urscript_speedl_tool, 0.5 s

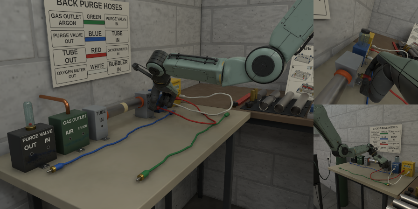R -5 312 1110, -29 94 20, 57 0 82, 2, tips 22 40 128, 24 69 131, 8 54 76, -13 52 68. Base. Camera 1207, 0 25 97, 100 1 0

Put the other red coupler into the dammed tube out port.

speedl(in_tool([0.013, -0.001, 0.004, 0.00, 0.00, 0.00]), a=5)
rq_move(255)
set_thumb([0.000, 0.004, -0.002])
set_index([0.000, -0.004, -0.002])
set_middle([0.000, 0.000, 0.000])
set_ring([0.000, 0.000, 0.000])
set_base([0.000, 0.000, -0.002])
